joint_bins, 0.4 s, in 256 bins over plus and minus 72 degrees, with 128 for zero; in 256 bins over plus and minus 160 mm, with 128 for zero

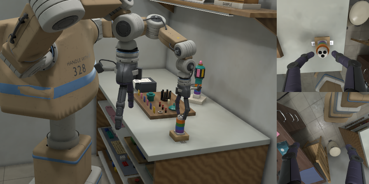R joints 135 40 -106 124 -83 35 81, 313 -265 354, 0 0 -100, 0 100 0, 126, tips 0 -74 146, 0 74 147. L joints 97 33 -118 80 -66 9 -103, 449 317 124, 1 -1 -100, 49 -87 2, 48, tips 0 33 146, 0 -32 146. Torso joints 537. Base. Camera 489 -1042 701, -17 93 -34, 98 20 5

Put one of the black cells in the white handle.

128 128 128 128 128 128 128 255 128 128 128 128 128 128 133 129 130 131 123 131 129 97 128 128 128 128 128 128 128 128 128 128
